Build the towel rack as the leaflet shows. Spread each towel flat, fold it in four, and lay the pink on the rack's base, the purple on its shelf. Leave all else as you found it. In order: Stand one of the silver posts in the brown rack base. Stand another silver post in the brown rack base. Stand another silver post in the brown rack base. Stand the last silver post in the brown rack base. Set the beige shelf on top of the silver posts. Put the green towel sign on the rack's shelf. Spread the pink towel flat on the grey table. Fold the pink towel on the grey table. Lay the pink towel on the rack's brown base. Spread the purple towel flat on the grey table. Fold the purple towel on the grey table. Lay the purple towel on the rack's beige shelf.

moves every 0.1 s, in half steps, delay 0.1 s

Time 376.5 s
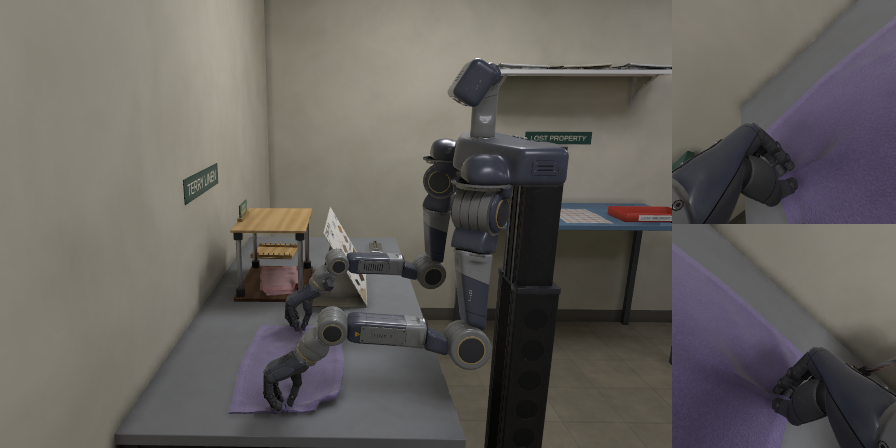C514 R471674612496600500400496496002t514533625i522549625m504551626r487547622l472549609e574636631 L468675514496600500599504490008t515473625i521450626m504450625r487453621l473451609e573635508

Lt502477493i499511495m500504498
R502506500 Lt502478493
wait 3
Lm501504499
hold
R502508500
Lt502479493
L502510500
hold
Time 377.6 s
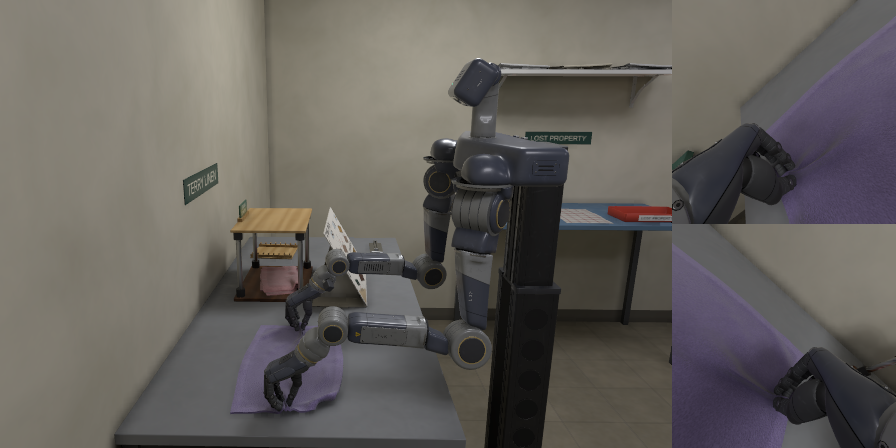C514 R471674612496600500400496496001t513534625i520550625m504551626r487547622l472549609e574636631 L469675514496600500599504490003t515470624i522452624m505451624r487453621l473451609e573635508

hold
R502500500 L502502502
R502492500 L502494502
R500478502 L500480500
R498462502500500502500 L500464500500500502500t502479493
R494450501501500506500 L496448500501500506500i498510496
R490442501499500510500 L488440503499500510500
